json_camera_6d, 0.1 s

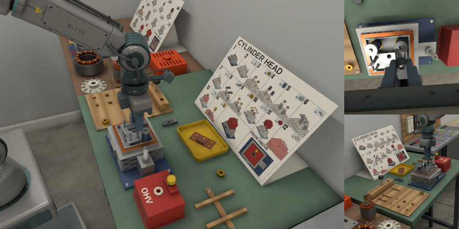R -98 26 734, -5 75 66, 42 62 -67, 17. Base. Camera 1454, 5 -75 -66
{"arm": {"position": [-0.098, 0.026, 0.734], "rotation": [0.907, -0.242, 0.345, 0.418, 0.617, -0.667], "gripper": 0.017}, "base": [0.000, 0.000, 0.000]}

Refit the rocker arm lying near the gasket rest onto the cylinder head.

{"arm": {"position": [-0.098, 0.031, 0.738], "rotation": [0.907, -0.243, 0.344, 0.418, 0.617, -0.667], "gripper": 0.008}, "base": [0.000, 0.000, 0.000]}
